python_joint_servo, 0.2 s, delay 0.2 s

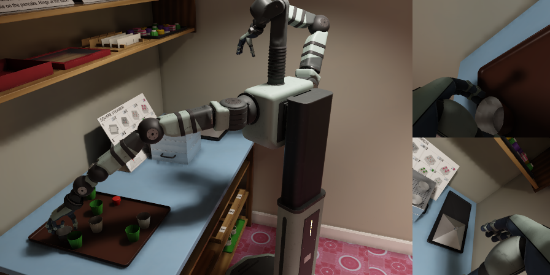R joints 170 39 64 107 83 -32 -27, 402 -201 518, -1 0 -100, 100 0 -1, 81, tips 13 -10 103, 18 89 104, 3 90 105, -11 90 102. L joints 94 65 -11 41 -10 -13 2, 348 788 48, 0 0 -100, -51 -86 0, 62, tips 13 -2 104, 20 -77 105, 5 -77 105, -9 -34 55. Torso joints 778. Base. Camera -771 1059 863, 69 -59 -42, -66 -75 -3
right.servo_j([2.962, 0.677, 1.111, 1.874, 1.448, -0.557, -0.471])
right.gripper.move(0.081)
right.move_thumb(0.013, -0.010, 0.103)
right.move_index(0.018, 0.089, 0.104)
right.move_middle(0.003, 0.090, 0.105)
right.move_ring(-0.011, 0.090, 0.102)
left.servo_j([1.632, 1.134, -0.184, 0.711, -0.168, -0.225, 0.033])
left.gripper.move(0.062)
left.move_thumb(0.013, -0.002, 0.104)
left.move_index(0.020, -0.077, 0.105)
left.move_middle(0.005, -0.077, 0.105)
left.move_ring(-0.009, -0.034, 0.055)
torso.move(0.778)
base.move(0.000, 0.000, 0.000)

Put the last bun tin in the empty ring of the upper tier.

left.servo_j([1.545, 1.132, -0.126, 0.669, -0.181, -0.225, 0.056])
left.gripper.move(0.050)
left.move_thumb(0.013, -0.009, 0.104)
left.move_index(0.020, -0.071, 0.105)
left.move_middle(0.005, -0.071, 0.105)
